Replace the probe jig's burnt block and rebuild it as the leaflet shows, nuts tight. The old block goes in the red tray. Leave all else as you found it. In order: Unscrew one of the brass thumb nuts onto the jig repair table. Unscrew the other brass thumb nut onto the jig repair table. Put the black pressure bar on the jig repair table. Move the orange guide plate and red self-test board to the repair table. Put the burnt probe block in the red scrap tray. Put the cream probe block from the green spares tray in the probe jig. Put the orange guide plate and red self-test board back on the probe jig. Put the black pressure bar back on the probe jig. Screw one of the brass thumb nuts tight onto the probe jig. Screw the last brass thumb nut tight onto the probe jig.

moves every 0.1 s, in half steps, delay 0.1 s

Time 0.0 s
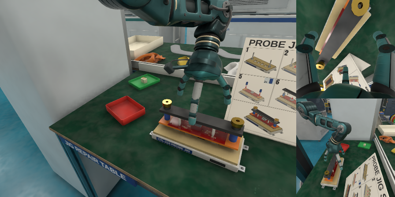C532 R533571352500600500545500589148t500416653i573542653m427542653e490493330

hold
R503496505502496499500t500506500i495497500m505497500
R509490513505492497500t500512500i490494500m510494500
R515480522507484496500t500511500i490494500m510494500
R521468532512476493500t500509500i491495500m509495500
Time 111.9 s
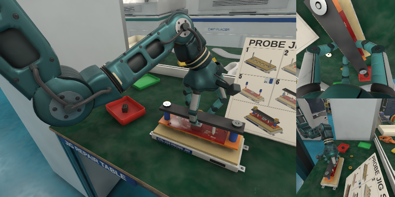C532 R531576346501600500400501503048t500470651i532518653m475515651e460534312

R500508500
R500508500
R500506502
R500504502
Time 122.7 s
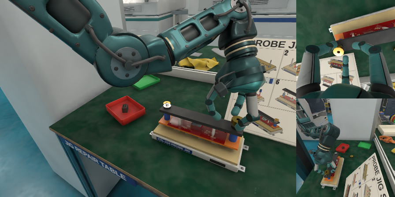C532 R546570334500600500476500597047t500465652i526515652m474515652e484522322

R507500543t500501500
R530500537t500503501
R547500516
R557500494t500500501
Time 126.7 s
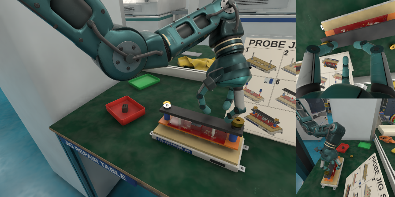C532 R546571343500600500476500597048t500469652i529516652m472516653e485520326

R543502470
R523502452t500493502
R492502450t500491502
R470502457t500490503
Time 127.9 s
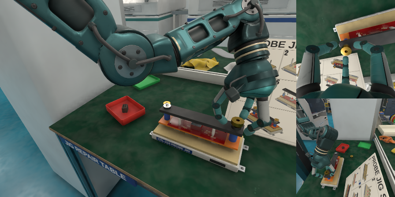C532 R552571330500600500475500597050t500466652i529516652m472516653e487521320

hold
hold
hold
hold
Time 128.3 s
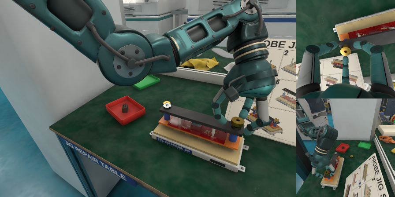C532 R551571330500600500475500597050t500466652i529516652m472516653e487521320

R498500508
R494500515
R494500517
R492500516
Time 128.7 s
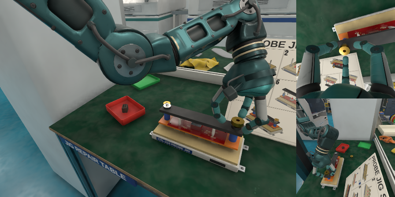C532 R551571332500600500475500597050t500466652i529516652m472516653e487521321

R478500513
R464500511
R467500524
R483500541t500502500
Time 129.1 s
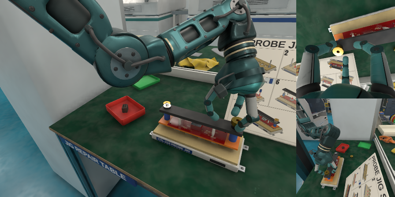C532 R547571334500600500475500597051t500465653i529516652m472516653e484523322

R507500545
R529500539
R547500516
R553500493
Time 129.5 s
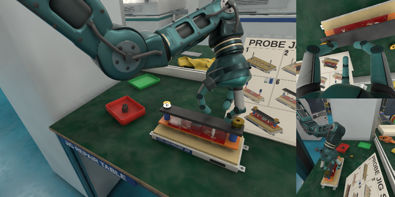C532 R546571343500600500476500597048t500469652i529516652m472516653e486520326

R540502467
R521502452t500494502
R491502448t500492502
R468500457t500491502
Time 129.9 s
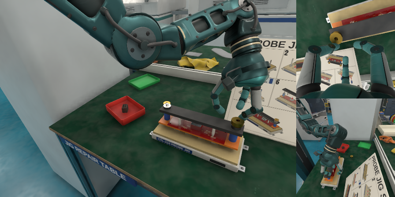C532 R554571339500600500475500597046t500472651i529516652m472516653e491516326

R450502479t500494501
R450500504t500499500
R464502526t500502500
R486502540t500503499
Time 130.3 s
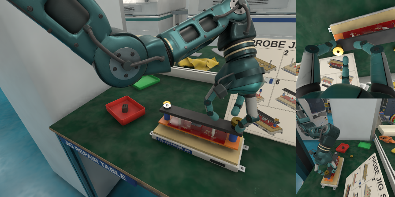C532 R546571334501600500475500597052t500463653i529516652m472516653e484523322

R510502542t500503499
R530500537t500503499
R547498518
R553500493
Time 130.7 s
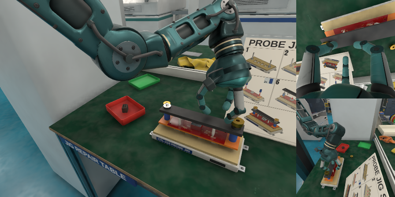C532 R545571341499600499476500597049t500467652i529516652m472516653e485520326

R543502468t500496501
R523502452t500493502
R493502449t500491503
R466502456t500490503
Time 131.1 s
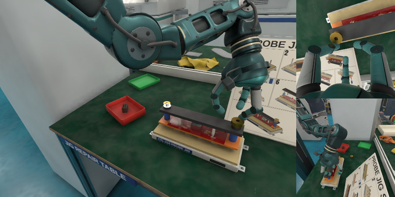C532 R554571339500600500475500597045t500473651i529516652m472516653e491516326

R450502479
R450500504t500499500
R466500526t500502499
R485502542t500503499
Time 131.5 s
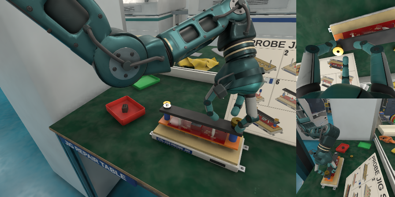C532 R546571334501600500475500597052t500463654i529516652m472516653e484523322

R508502550t500503499
R526500550t500503500
R551498528t500503500
R562500493t500501500
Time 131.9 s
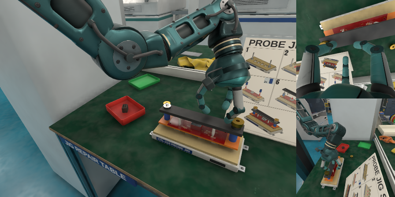C532 R546571344500600500476500597050t500466653i529516652m472516653e486520327

R547502461
R523500442
R488498443
R464498456
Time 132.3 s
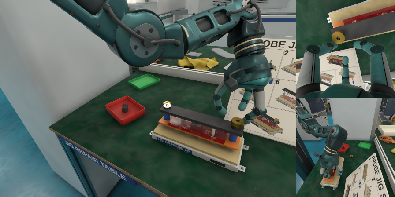C532 R556572338500600500475500597049t500467653i529516652m472516653e492515325

R473500470
R495500480500494500500
R505502489500462502500
R503502497500426500500
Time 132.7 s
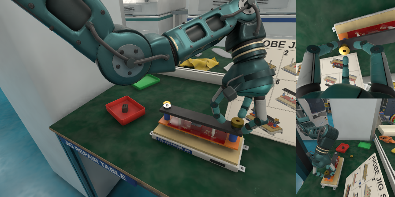C532 R551571331500600500474500596049t500467653i529516652m472516653e487521320

R500500500500408500500
R496498499500404498500
R498498500500406498500
R500500500500406498500
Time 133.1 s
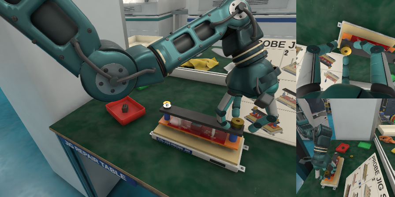C532 R551571330499600500423499564049t500467653i529516652m472516653e479527316

R502502499500406500500
R500502498500412500500
R500500498500444498500
hold
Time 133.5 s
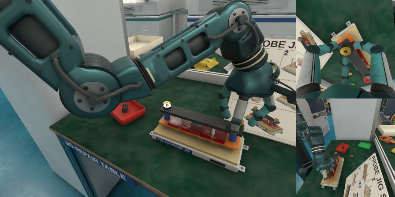C532 R552571330499600500400499509049t500467653i529516652m472516653e474530310

hold
R500500500500500500500
R500500500
hold
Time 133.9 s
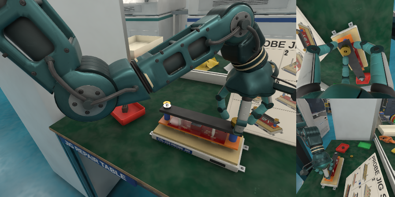C532 R551571330500600500400500492049t500467653i529516652m472516653e473531310

Rt500503500i499499501m503498500
Rt500509500i494496501m507496500
Rt500512500i490494500m511494500
Rt500512500i489494500m511494500
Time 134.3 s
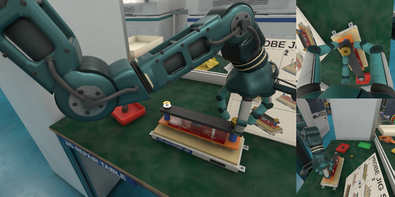C532 R551571330500600500400500492044t500471653i527516653m474515653e473531310

Rt500505498i493496497m507496497
Rt500519490i476486486m524486485
Rt500534477i462478466m540477464
Rt500538472i458476459m544475456
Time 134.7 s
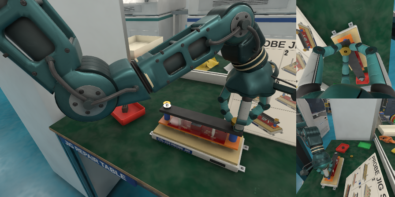C532 R551572330500600500400500492024t500480652i517510651m482510652e473531310

R500496500500506500500t500532479i464479469m539477465
R498496501500538500500t500533477i462478466m542476461
R498496501500574500500
R498496501500592500500
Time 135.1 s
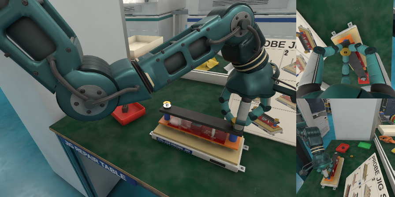C532 R552572330500600500400500504021t500482650i515509650m482510651e473530310

R500496502498596500500t500536473i459477460m545474454
R500496502498596500500t500539469i457475454m547472447
R501496502498598500500
R501496502500598500500
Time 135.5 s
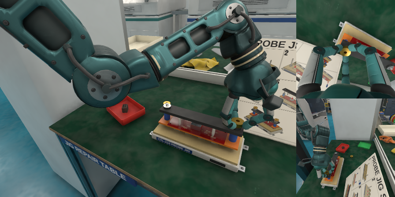C532 R551572330500600500424500565020t500483650i515508650m482511651e478527316

R503496503498592500500m548472448
R505496503498560500500
R505494503498528500500
hold
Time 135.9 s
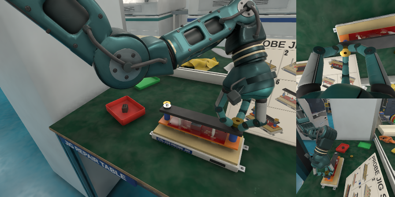C532 R551572330500600500470500596020t500483650i514508650m480511651e486522320

Rt500538471i458477455m549471446
Rt500530480i465481469m542475464
Rt500511495i486492493m517490492
Rt500499500i500500501m500500501
Ri501500500m499500500
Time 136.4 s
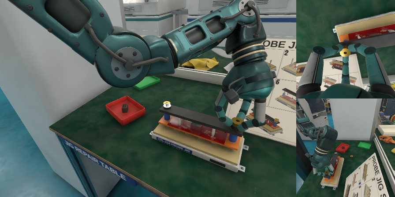C532 R551572330500600500472500596022t500482650i514508650m480511652e486521320

R506498501t500499499m499501499
Rt500499499i500500498m498501499
Rt500495500i504502499m495503500
Rt500491502i507504500
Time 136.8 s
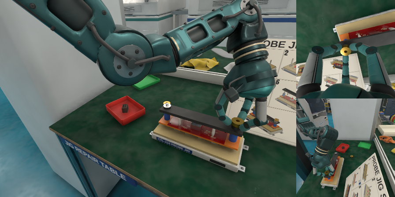C532 R551571330500600500475500597028t500479650i518511651m479512652e487521320

Ri508505501
Ri505503501
R498498500i502501501
R498482500
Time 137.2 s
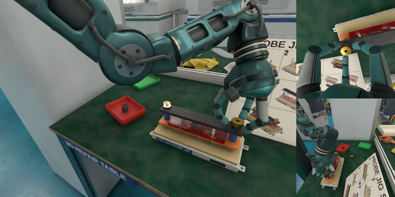C532 R552571330500600500475500597043t500471652i526515652m474515652e487521321

R497466503500498500500
R492448514500488500500t500499500
R483442527500478500500
R475460539500468500500
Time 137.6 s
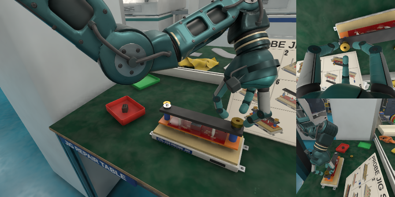C532 R551565331500600500472500596043t500470652i526515652m474515652e487521321

R472488546500464500500
R471508548500462500500
R469518548500460500500
R469524550502460500500
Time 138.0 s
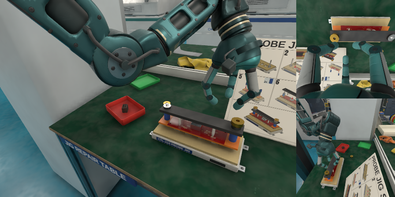C532 R545560340501600500449501586044t500470652i526515652m474515652e482523324

R471526548502462500500
R471524548500462500500
R469524548500460500500
R469524550500460500500
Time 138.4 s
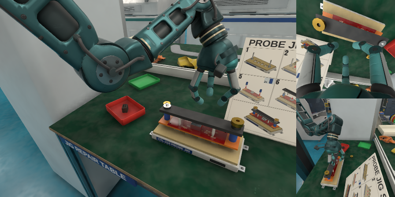C532 R538565351500600500426500567044t500470652i526515652m474515652e475526325

R469526548500462500500
R471526548500462500500
R471526548502462500500
R471524548502462500500
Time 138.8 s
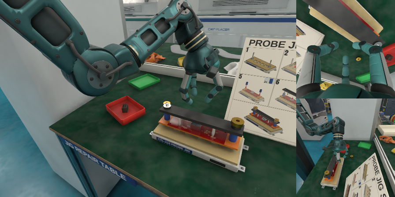C532 R532571361500600499410501543044t500470652i526515652m474515652e469528325

R469524548502462500500
R469524548500460500500
R471524548500460500500
R471524548502462500500
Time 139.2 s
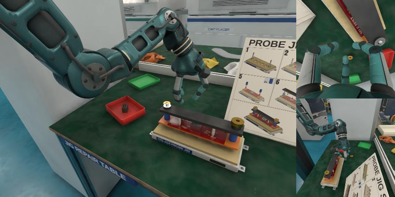C532 R525576371500600499401500515044t500470652i526515652m474515652e465530326

R469526548502462500500
R469526548502462500500
R471524548502462499500
R471524548502462500500
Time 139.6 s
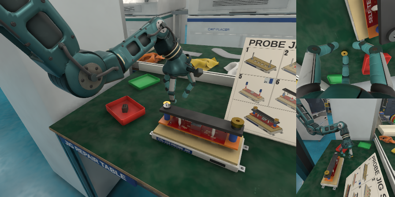C532 R519581382500600499401500487044t500470652i526515652m474515652e462530327

R472524546500462500500
R475520541500466500500
R479516534502474500500
R489508520502486500500
